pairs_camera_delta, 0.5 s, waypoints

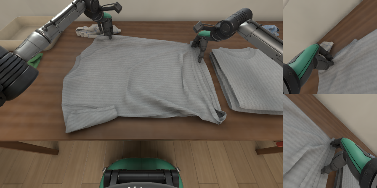R 278 -210 582, 0 53 85, 0 -85 53, 96, tips 15 -10 123, 21 104 125, 4 104 126, -13 104 122, -28 103 103. L -164 -311 614, 0 50 87, -7 86 -50, 0, tips 15 -38 125, 21 -53 126, 8 -52 126, -12 -47 122, -28 -49 109. Base. Head 0 45. Camera 1198, 0 -54 -84

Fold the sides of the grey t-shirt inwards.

R: position x=+0 y=+0 z=+1 rotation rx=+0.2 ry=-0.4 rz=+0.0 thumb thumb_x=+0 thumb_y=+0 thumb_z=+0 index index_x=+0 index_y=+0 index_z=+0 middle middle_x=+0 middle_y=+0 middle_z=-1 ring ring_x=+0 ring_y=+0 ring_z=+0 little little_x=+0 little_y=+0 little_z=+0 | L: position x=-13 y=+1 z=-1 rotation rx=+0.4 ry=+0.0 rz=+0.0 thumb thumb_x=+6 thumb_y=-45 thumb_z=-26 index index_x=-3 index_y=+26 index_z=-13 middle middle_x=-3 middle_y=+13 middle_z=-7 ring ring_x=+0 ring_y=-1 ring_z=+0 little little_x=+0 little_y=-1 little_z=+0 | base forward=+0 left=+0 turn_left=+0.0
